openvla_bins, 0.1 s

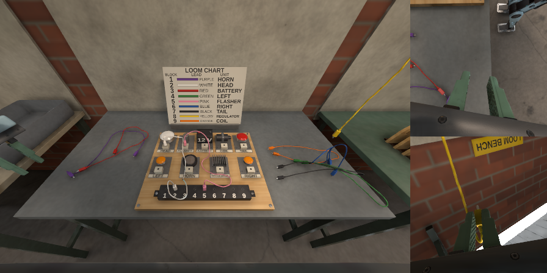R 484 -403 77, -49 -66 57, -87 34 -35, 11. L -468 76 364, 29 73 62, -26 68 -68, 28. Base. Head 0 45. Camera 542, 0 -71 -70

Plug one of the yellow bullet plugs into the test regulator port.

128 128 128 128 128 128 1 128 128 128 128 128 128 65 128 128 128 128 128
